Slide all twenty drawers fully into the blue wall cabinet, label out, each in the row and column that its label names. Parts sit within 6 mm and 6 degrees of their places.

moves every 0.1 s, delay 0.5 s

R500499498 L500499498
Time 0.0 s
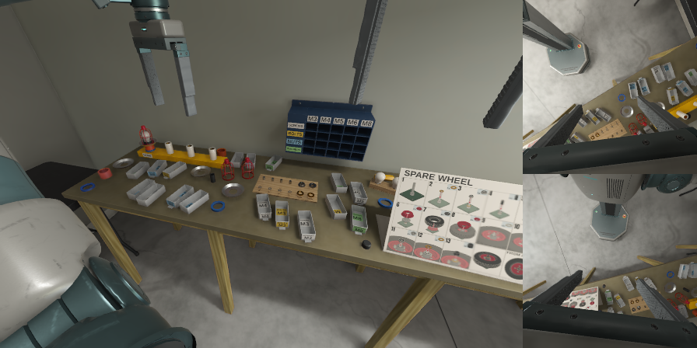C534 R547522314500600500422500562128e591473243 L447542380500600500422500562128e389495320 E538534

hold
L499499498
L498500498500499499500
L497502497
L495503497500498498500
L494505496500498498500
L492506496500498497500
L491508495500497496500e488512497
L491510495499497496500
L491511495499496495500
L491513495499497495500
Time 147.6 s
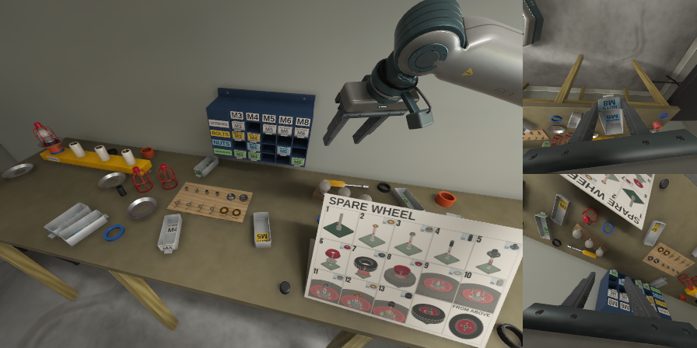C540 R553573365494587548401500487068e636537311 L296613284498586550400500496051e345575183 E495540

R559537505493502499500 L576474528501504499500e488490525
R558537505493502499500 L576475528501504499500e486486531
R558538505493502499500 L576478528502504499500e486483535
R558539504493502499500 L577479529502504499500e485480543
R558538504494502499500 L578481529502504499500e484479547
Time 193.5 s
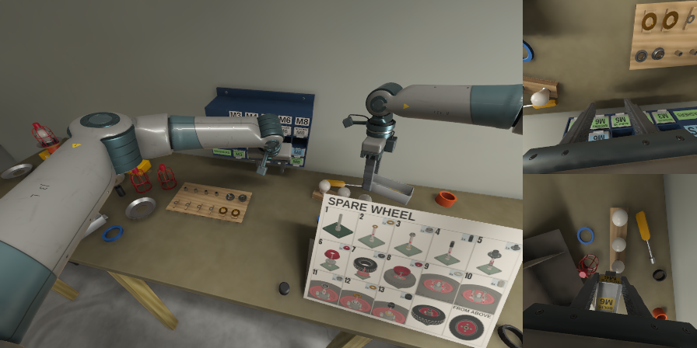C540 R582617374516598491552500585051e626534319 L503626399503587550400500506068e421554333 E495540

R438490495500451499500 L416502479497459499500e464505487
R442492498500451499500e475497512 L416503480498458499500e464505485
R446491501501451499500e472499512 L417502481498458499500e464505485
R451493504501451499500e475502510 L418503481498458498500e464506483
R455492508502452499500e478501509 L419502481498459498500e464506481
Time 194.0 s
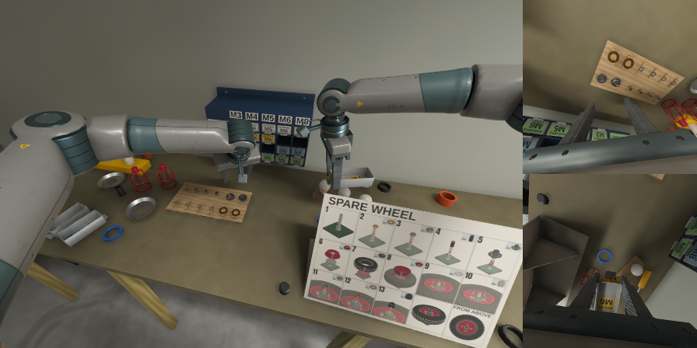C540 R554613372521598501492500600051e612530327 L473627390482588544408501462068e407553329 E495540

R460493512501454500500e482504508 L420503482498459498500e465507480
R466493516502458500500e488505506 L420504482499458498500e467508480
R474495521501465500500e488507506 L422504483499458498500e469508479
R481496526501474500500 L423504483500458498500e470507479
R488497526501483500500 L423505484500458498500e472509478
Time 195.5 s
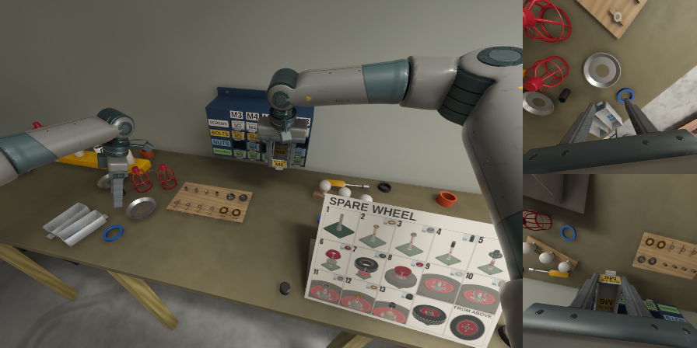C540 R515607385503597524401500513051e591530336 L374634370471593477560499420068e366560304 E495540

hold
L500501499
hold
hold
hold
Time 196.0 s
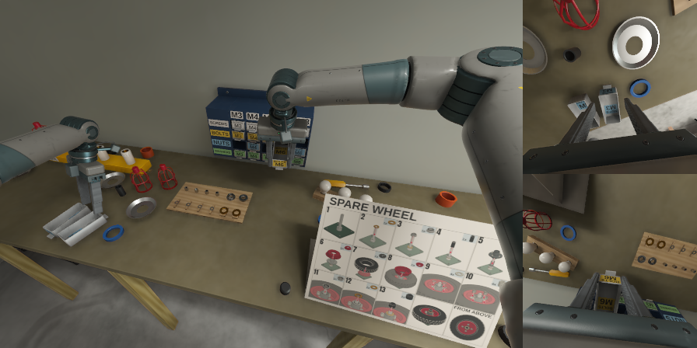C540 R515607385503597524401500513051e592530336 L355641366482594470585499448068e364565301 E495540

R502499499
R503500499 L503498499
R504500499
hold
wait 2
R502499500 L501507498
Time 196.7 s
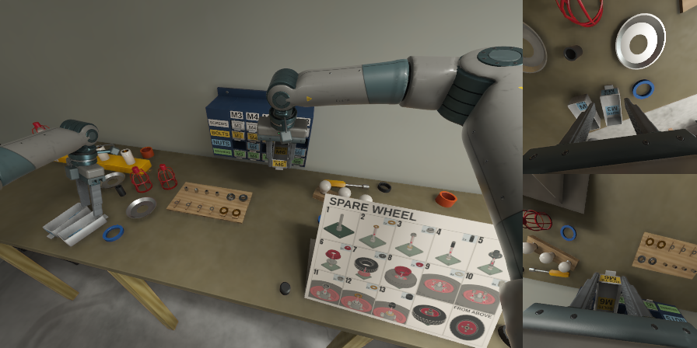C540 R515607385503597524401500513051e592530336 L355642366482594471585500448068e363566301 E495540

R503499502500501500500 L501516498
R505500503 L501525498
R505501504 L501528499
R506502505 L502525499
R505502505 L502519499e508508507
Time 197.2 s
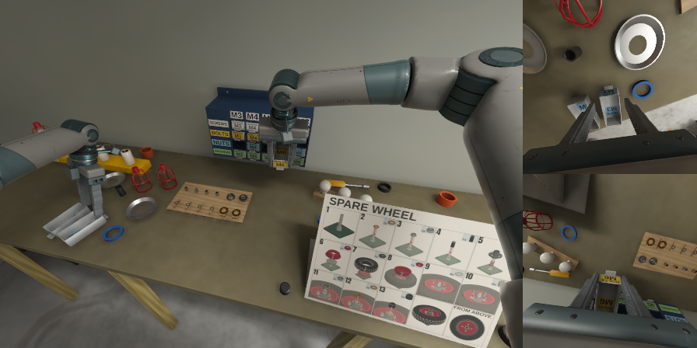C540 R516607385503597524401500513051e592530336 L355642366482594471585500448068e363566301 E495540

R504500506500501500500 L502511499
R502498508498502501500 L501505499500500499472
R500494513495505501500
R499491519492507501500 L501499499
R501491529492507501500
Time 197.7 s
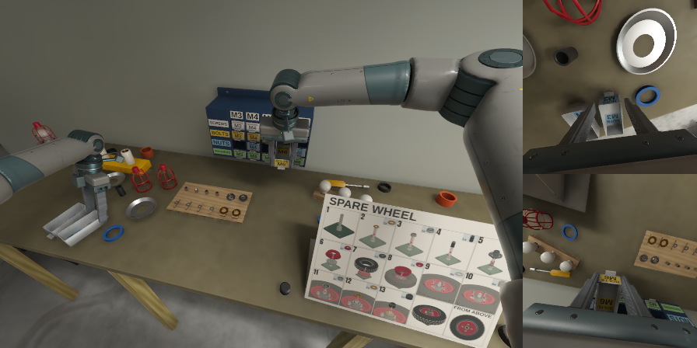C540 R518608387504597524401500514051e593531336 L355652366482594470585500448068e365571302 E495540

R504493538495506501500
R508496543498503501500
R510498542
R508499533
R506499522
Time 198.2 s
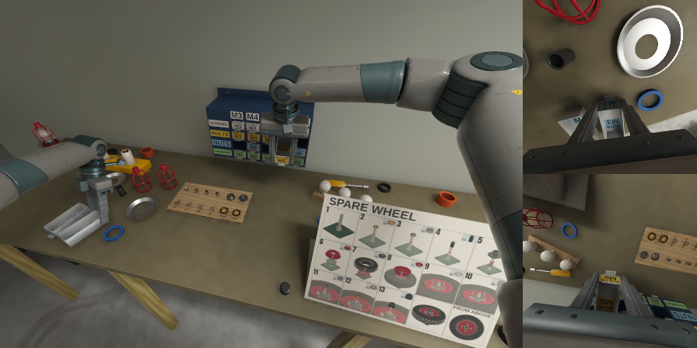C540 R518607392504598519402500518051e590532338 L355655366483594470585499448051e366571303 E495540

R504499511
hold
hold
R501499499
hold
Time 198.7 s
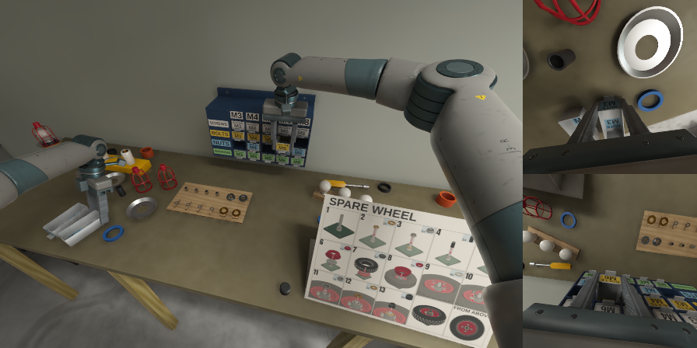C540 R520606408503599513403500522051e581535340 L355655366483594470585499448051e366571302 E495540

hold
R501499499500500500510
R501499499500500500509
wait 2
R500499495502500500500 L501495499
R499498489505500500500 L502489499
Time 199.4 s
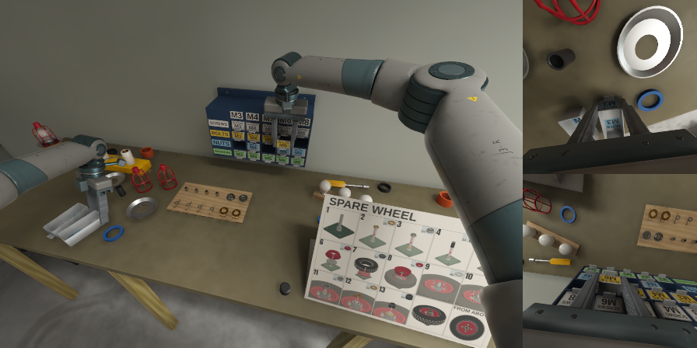C540 R520606411503599514403500522051e579536341 L355655366483594470585499448051e366571302 E495540

R497497483507500499500 L505477499
R496496480507500499500 L511463501
R492496484507499499500 L522453503500503501500
R488497491506499499500 L535451505500508501500
R488498501509499498500 L550455506500517501500
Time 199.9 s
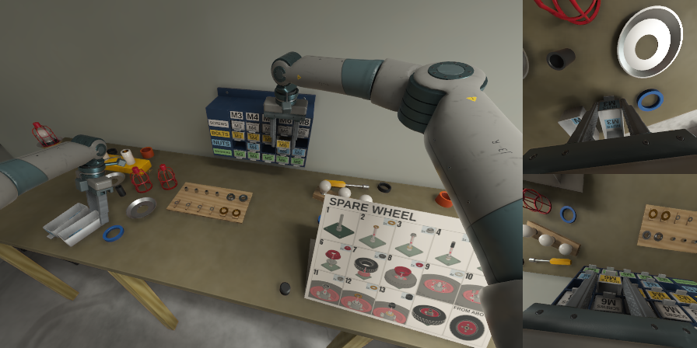C540 R520606411504599515403500522060e580535340 L355655366483594470585499448051e365571302 E495540

R492499511513500497500e490494501 L562460506499525501500e510480513
R498499517517500496500 L570466505499533501500e514482514
R504500520519500496500 L574471503498538501500e517482517
R505500518516500497500 L576476501498542501500
R505500515511500498500 L578480500498545501500
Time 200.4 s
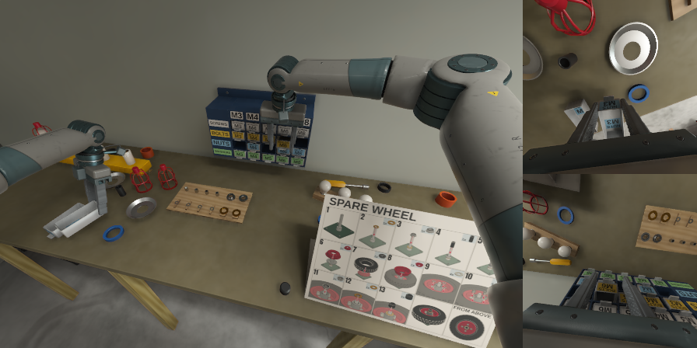C540 R517605405505597525402500522060e583532339 L363639368480594472582500443051e364564303 E495540

R503499507506500499508 L577483500499547501500
R501499495 L576485500499549501500
R504497479 L573486499500549501500e522490517
R511495462500502500500 L570488499500549501500e522488516
R523494450499510500500 L566490499500549501500
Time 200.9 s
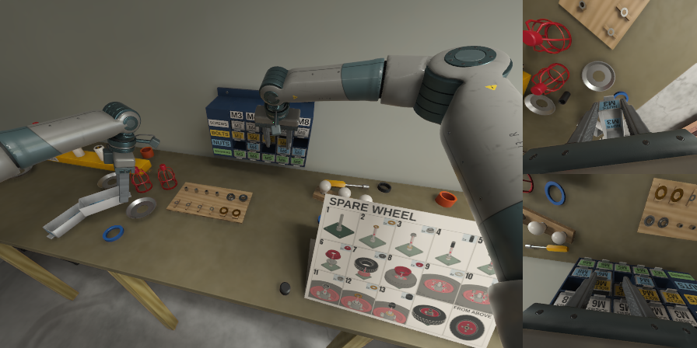C540 R516605412510589544402500522060e582530339 L388627370469593483550501414051e369557307 E495540

R537496442498523501500 L562491501500550501500
R548499443498536501500 L558492504501550502500
R554502449497545501500 L554494507501550501500
R556505456497550501500e510498496 L551495510502550501500e507495504
R557506462497551501500e511501496 L548495513501550500500
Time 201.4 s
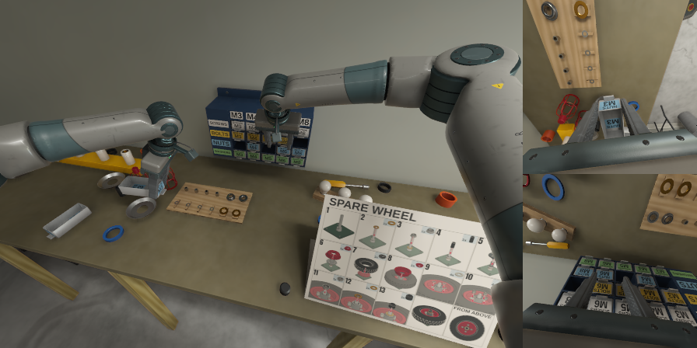C540 R517605408511587549402500522060e585529337 L419622370463592507483500402051e377553313 E495540

R556507467497552502500e514504496 L546495517502550500500
R556508471498552502500 L545495521502550500500
R556510474498552502500 L543496527502549500500
R555512477499551502500 L540497532502546500500
R555513480499551502500 L535498536502539500500
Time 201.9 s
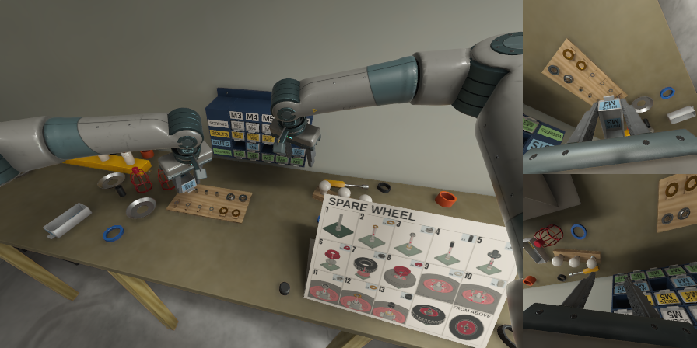C540 R538605386532588535428499569068e594525334 L445619373477592533417500444051e382550317 E495540

R555514482500551502500 L529498537502528500500
R555515484500551502500e533516487 L522498533502517499500e519503511
R554516486501550502500e534516485 L515498525
R554517487501550502500e535518483 L507498515
R553519489502550502500e535518481
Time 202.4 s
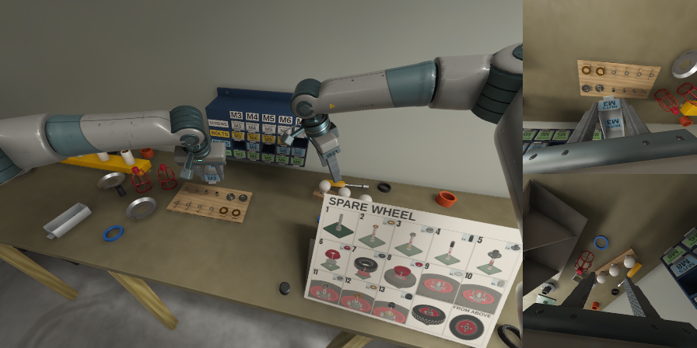C540 R558608376543590506487499599068e602528332 L461618382502591541400500504051e384550318 E495540

R553520491502551502500
R552521494503551501500
R552523496502550500500
R551526498503550500500
R550528501503549500500
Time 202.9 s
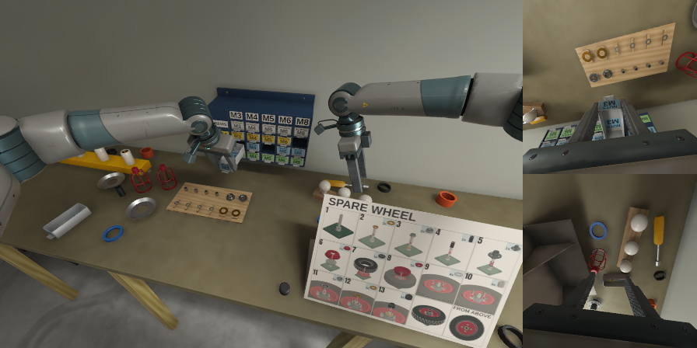C540 R581615370533591477557500582068e617534325 L470618395514590541405501530051e389551321 E495540

R548531503503547500500
R543532506503540499500
R536533507502531499500 L499499499
R524529507502520499500
R514523504501511499500
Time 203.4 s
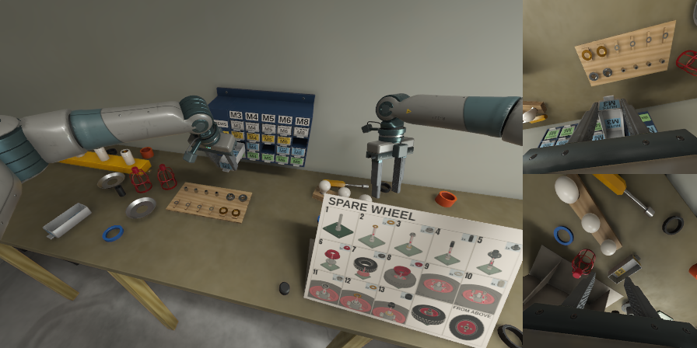C540 R603625368509593464597500523068e631542316 L470617396514590541405501530051e389551322 E495540

R506514502
hold
R500501499
R499499499
hold
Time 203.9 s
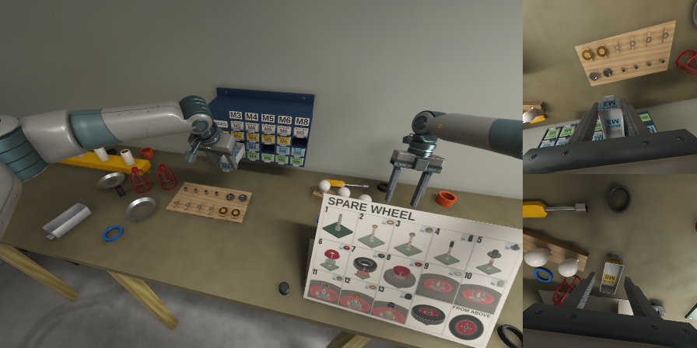C540 R620638370489594467595500468068e638552311 L470617396513590541405501530051e389551322 E495540

hold
hold
hold
R497498499 L498499499
Re495498505 L497500499
R497498499
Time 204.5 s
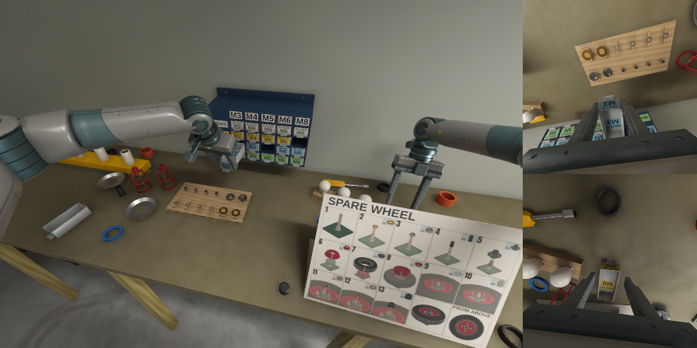C540 R622642371488594468594500465068e638554311 L470617396514590541405501530051e389551322 E495540

hold
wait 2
R500507498500499500500 L500499500500500501500
R500516498 L499499502501499501500
R500525498 L499500504
R500528499 L498501505
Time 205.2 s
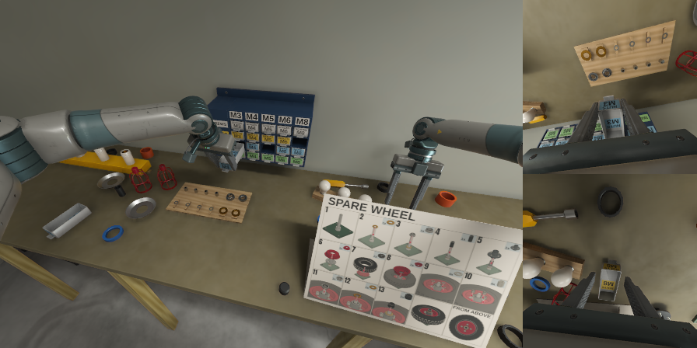C540 R621642371488594468594500465068e637553311 L469618396514590541405501530051e389551322 E495540

R500525499 L498502506
R499518498 L498502506
R499511499 L499500507499499500500
R499505499500500500472 L502497507498498501500
L506494511494495502500
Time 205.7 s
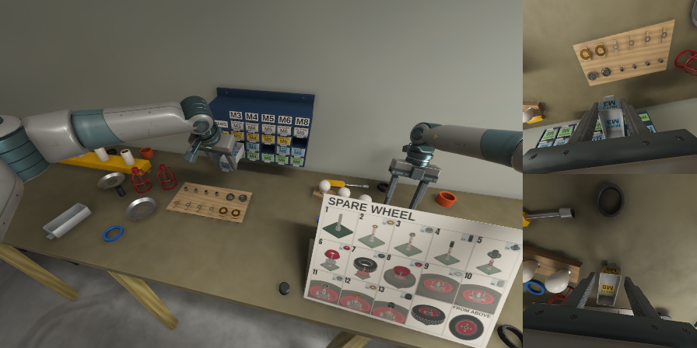C540 R621648371488594468594500466068e637555312 L469618397512590542404500529051e390551322 E495540

R499499499 L510491516492493502500
L512491526493493502500
L512493534495495501500
L511495539498497501500
L509497539
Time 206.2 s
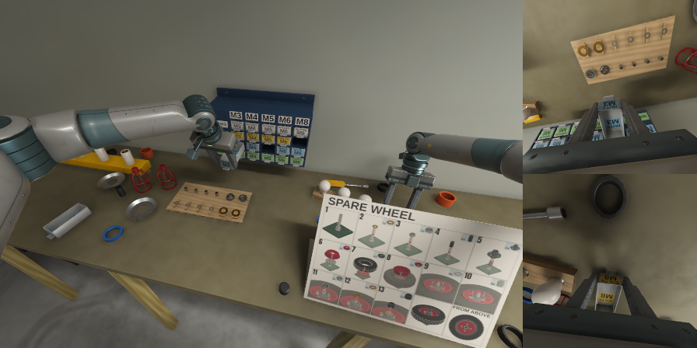C540 R622655371488594468594500466051e635559314 L470618400512591540404500528051e392552323 E495540

L507498531
L504499521
L502499511
hold
hold
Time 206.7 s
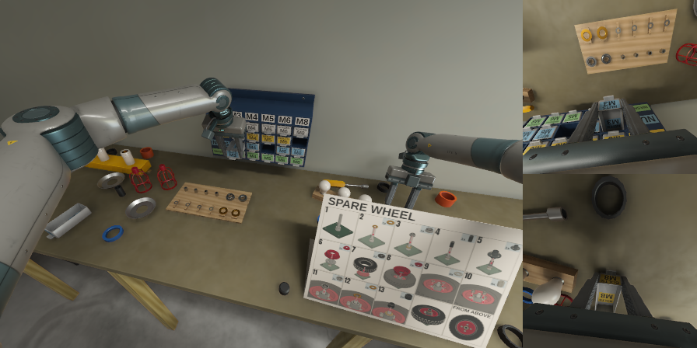C540 R621655371488594467594500466051e635559313 L475616413507594532402500521051e408550329 E495540

hold
hold
hold
hold
R500499498
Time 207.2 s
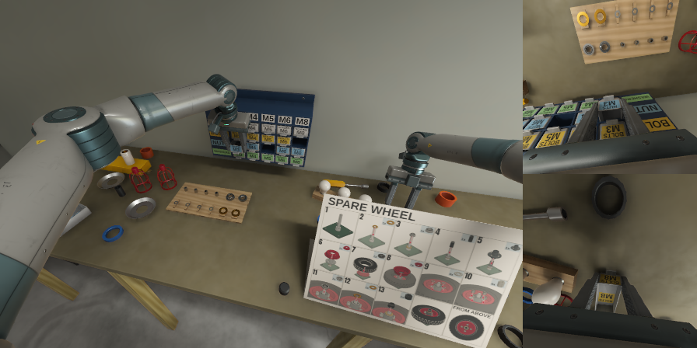C540 R621655371488594467594500466051e635559313 L476616420506594533402499521051e417552332 E495540

hold
hold
L499499498500500500510
L499499498500500500509
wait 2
R498496498 L498499495
R498489498 L496498489501500499500e492498499
R494476496 L495498483e484498496
R489460493 L496497479500501499500e486496497
R478447491500496500500 L500497480
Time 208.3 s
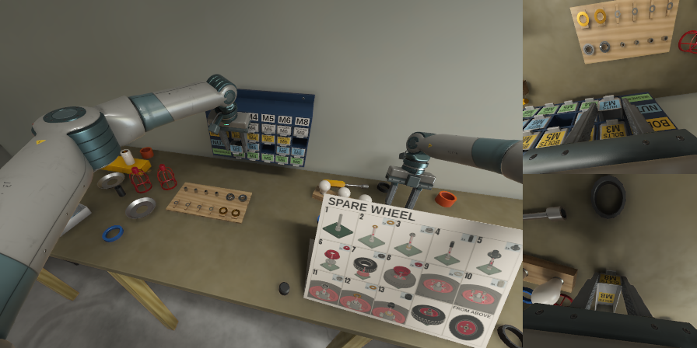C540 R622655371488594467594500466051e635559313 L476616420506594533402499521060e417552332 E495540

R467439490500489501500 L508498485
R455438492499479501500e490469507 L512498495501500500500
R446441494499470500500e480470517 L513499507503500499500
R439447496498463500500e470471525 L509500516508500498500
R435452496498458500500e464473529 L506501521513500497500
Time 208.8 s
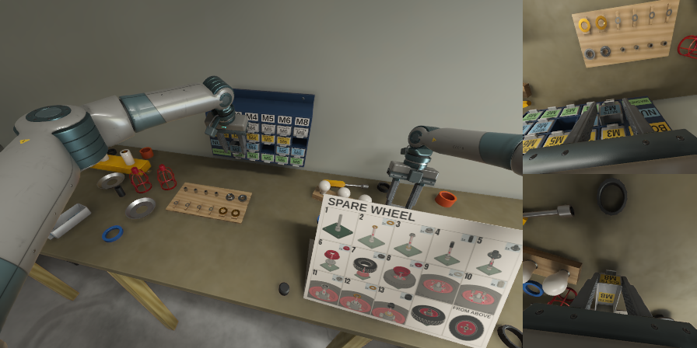C540 R619647370489594468594500466051e637556311 L475616415507594534402500521060e412550331 E495540

R432457496498454500500e458473531 L504500519514500497500
R431461495498452500500 L503499515511500497500
R432465495498450499500 L501498506506500498508
R434469494498450499500 L498498497
R437474493498449499500 L489499485
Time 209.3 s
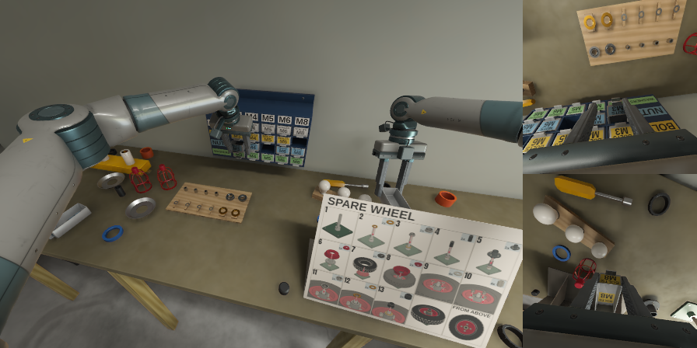C540 R600623368501594465600500501051e634543313 L480615417508592538402500521060e413550331 E495540

R440477493499449499500 L476500473
R443480492499449499500e458483517 L461501465501501500500
R446482492499449499500e461484514 L446503460e440500475
R450485493499450499500e465486511 L437504460500502500500e434501470
R454488495499450499500e471489509 L431505461e434502464
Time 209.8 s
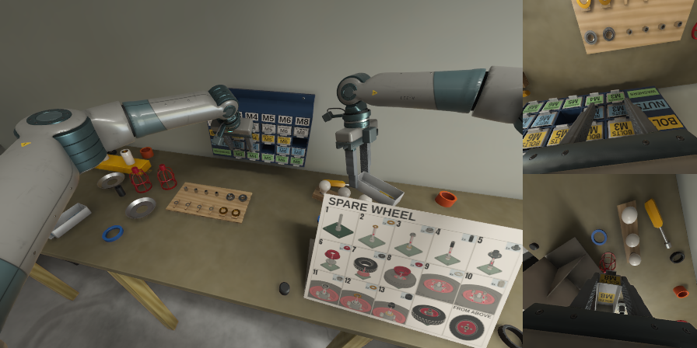C540 R572608366525593472575500566051e617532324 L481615421511587548402500521068e411552330 E495540

R460492497500450499500e477492507 L429506463499502500500e436505460
R464494499500449499500e484494504 L429507465499502500500e439506456
R469496501500449499500e492497502 L428507467499503500500e443506453
R473498504501449499500e499500500 L428506468e447506451
R477501509501449499500e507504499 L428506469499502500500e451505449
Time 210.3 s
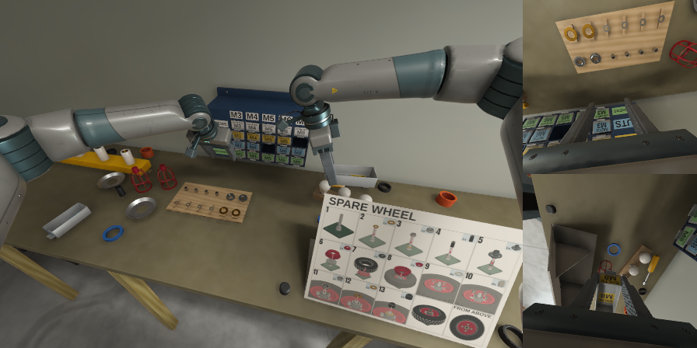C540 R550601364539592496510500599051e601524331 L463616407511586549403500522068e391551322 E495540

R482505513501449499500e515508497 L428506469499502500500e455506447
R486509519501451499500e521513496 L428507470500503500500e459506446
R489511525501453500500e526515494 L428507471e463506445
R493513529502460500500e524518495 L427507471500503501500e467506446
R496514533502468500500 L427508471e471506446
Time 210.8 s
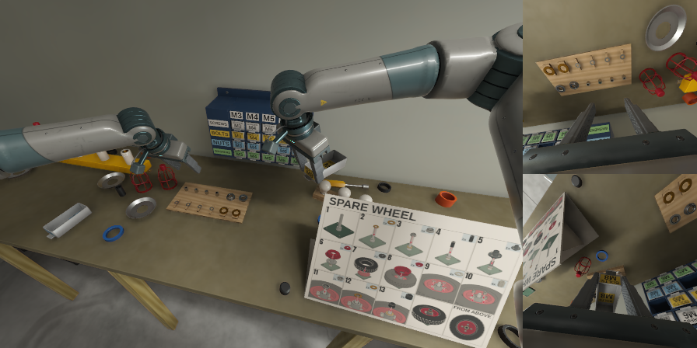C540 R536599365533591524441500580051e596522332 L433620393513586549403500526068e365553303 E495540

R499512531501479500500 L427508472500502501500e475506449
R501508525501489500500 L427509472500502500500e478505451
R501504516 L427509473500503500500
R501501508 L427509472500503500500
L427509472500503500500
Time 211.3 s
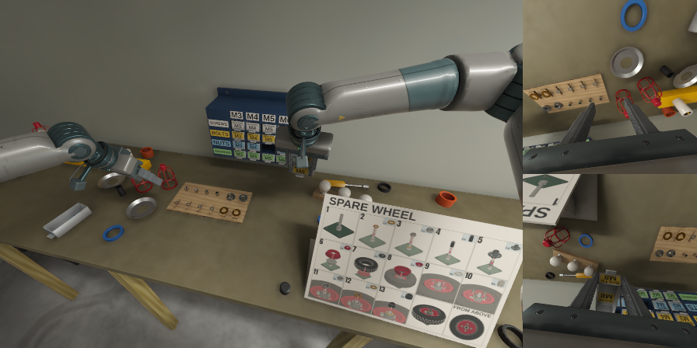C540 R530604374511590541404500526051e604526330 L402623381515586548404500529068e347556280 E495540

L427510473
L428511473500503501500
L428513474500503501500
L430515475500503501500
L434516476500502501500
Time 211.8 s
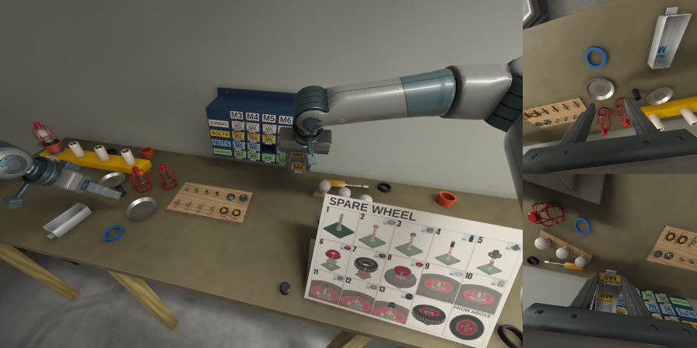C540 R530607383506590543401500513051e607530330 L372627370517586547406501533068e338558258 E495540

L443518479500502501500
L455519483
L468519488e500502504
L481516493
L491511496
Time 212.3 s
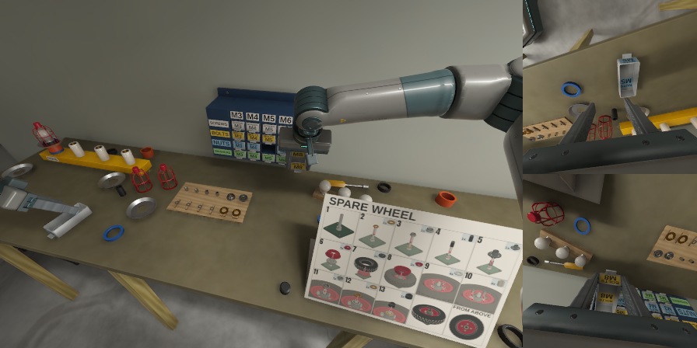C540 R530607383506590543401500513051e607530331 L342633359519586547407501537068e335560245 E495540

hold
hold
hold
hold
hold
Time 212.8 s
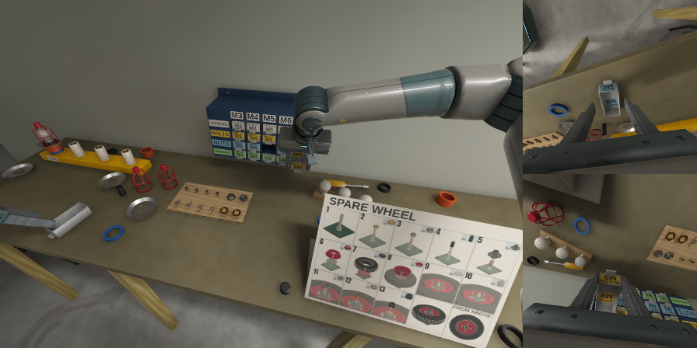C540 R530607383506590543401500513051e607530331 L326641354520587546408500538068e335561243 E495540

hold
R502499499 L503498500
L504498500
R503499499
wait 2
L501498499
hold
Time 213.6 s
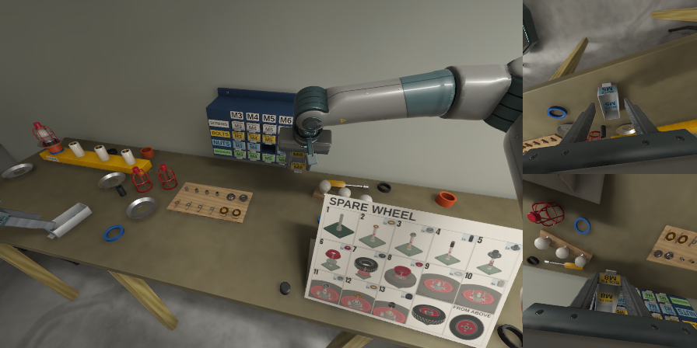C540 R530607383506590543401500513051e607530331 L325642354519587546408500538068e335562243 E495540

R501499500 L501501499
R502500502 L501509499500501500500
R503500503 L501518499
R504501504 L501526499
R505502504501500500500 L501528499
R506502504 L501523499
R506502505500500500500 L501516499
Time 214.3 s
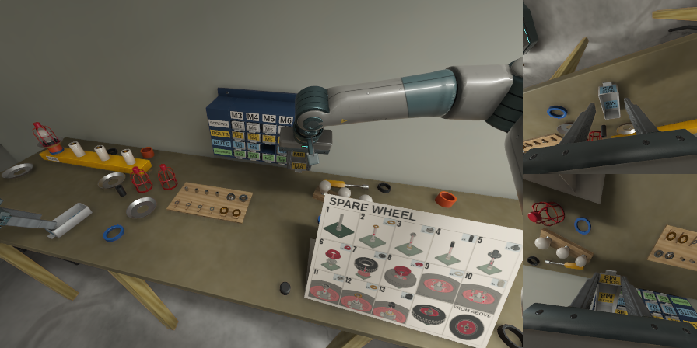C540 R531607384506590543401500513051e607530330 L326643354519587546408500538068e335562243 E495540

R504499506499501500500 L501509499
R502497510497503501500 L501504499500500500472
R499493515493506501500
R499491522492507502500 L501499499
R502492532493506501500
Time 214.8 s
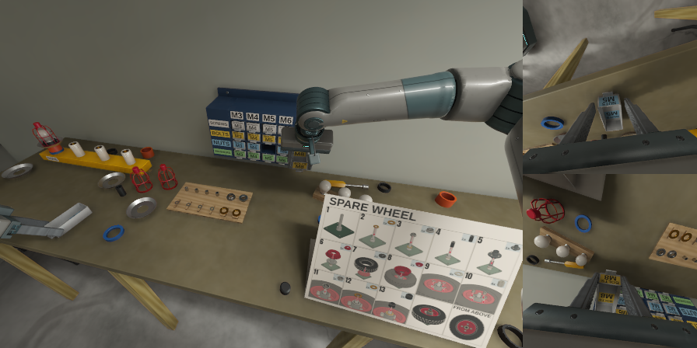C540 R532608386506590544401500513051e608531330 L326653354520587546408500539068e336565246 E495540

R505494539496504501500
R508496542
R509498539
R508499530
R505499519
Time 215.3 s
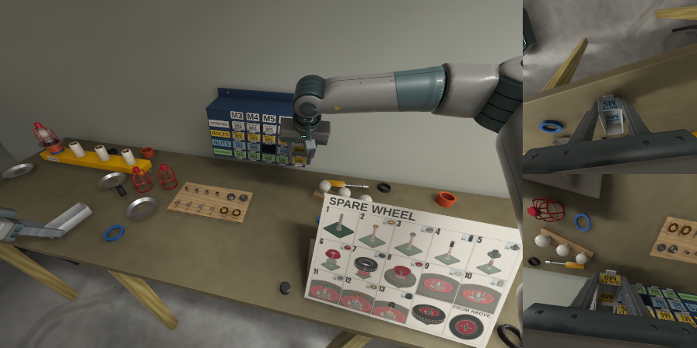C540 R532606392507593536402500519051e605531332 L326655354520587546408500539051e336565247 E495540

hold
hold
R502499500
hold
R502499499
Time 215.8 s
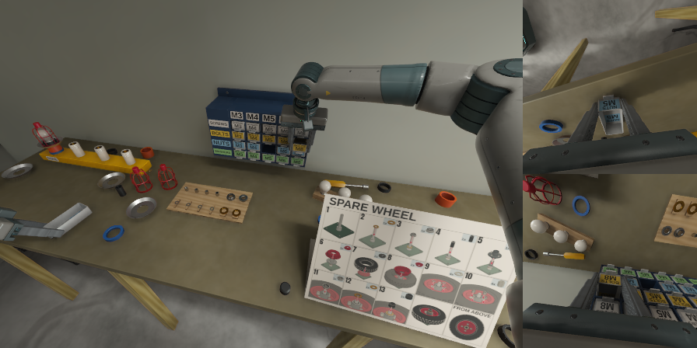C540 R535605408507594533402500521051e599534335 L326654354520587546408500539051e336565246 E495540

R501499499500500500510
R501499499500500500509
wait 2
R501499498 L501498499
R500499493 L502493499
R499499486501500500500 L502486499
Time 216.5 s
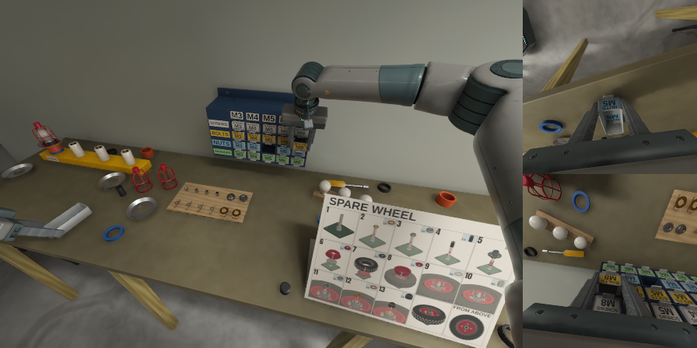C540 R535605409507594534402500521058e599534335 L326654354520587546408500539051e336565246 E495540

R497498481 L508473500
R496497480500501501500 L515461501
R491497485 L531453503
R486498493 L546452504
R488499504501500499500 L561457505501499500500
R494500513504500499500 L569463507
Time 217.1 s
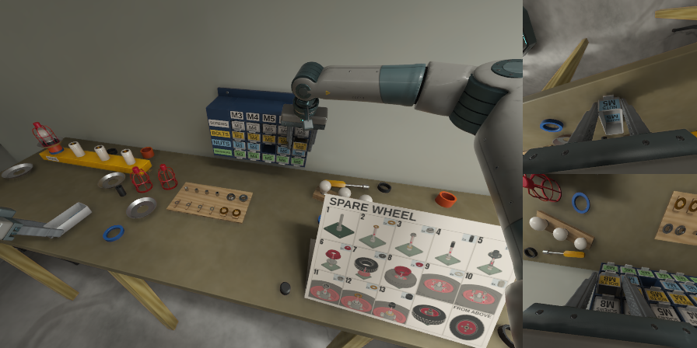C540 R535605407508594534402500521060e599534335 L326653353520587546408500539051e336565245 E495540

R501500519509500498500 L574469507501499499500e500493505
R504501521514500497500 L578474507e501495513
R505500518513500497500 L579477508502499498500e502495519
R504500514509500498508 L580482507e503496524
R502498504 L579484508
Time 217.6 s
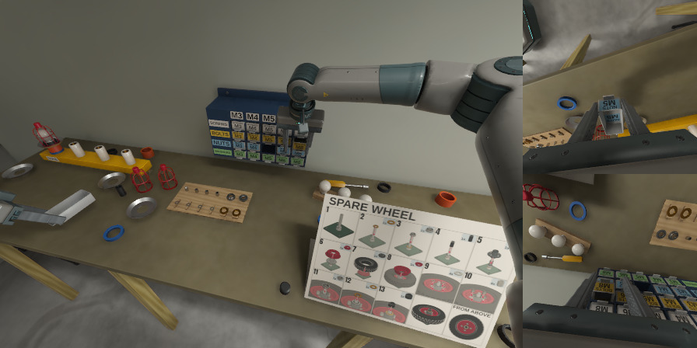C540 R530604403507594534402500522060e598533335 L339637355519587546408500538051e335561241 E495540

R500499494e500497499 L581486508501499499500
R500499479501499500500 L581488509501499499500
R501499465501498500500 L581488509502499499500
R503499450500494500500 L581489509502499499500e518497553
R507499440500490500500 L581490509502499499500e520498557
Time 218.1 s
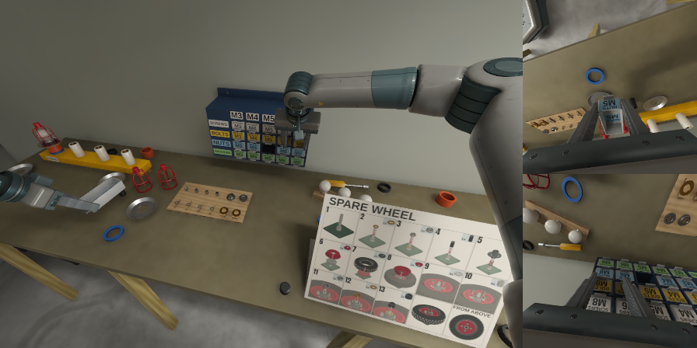C540 R531605411511587548402500522060e596533336 L373626359519586548407500537051e335558247 E495540

R511498434500486500500 L581492510502499499500e526498562
R515499432499483500500 L581493511e530499564
R516499434499482500500 L580493511501499499500e538499567
R516499438499483500500 L580493512502499499500e543500567
R514500446499486500500 L580494513502498499500e549500567
